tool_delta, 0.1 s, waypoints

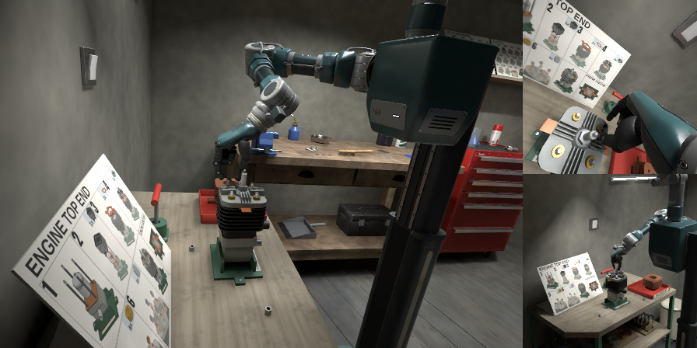R -51 235 699, 1 100 0, -99 1 -12, 14, tips 15 26 125, 15 66 125, 7 44 70, -10 40 64, -22 40 57. Base. Camera 1265, 4 30 95, 99 -12 0

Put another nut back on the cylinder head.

R480499486500500546499t500501499i500499500m500500502r500500501l500500500 B500500500
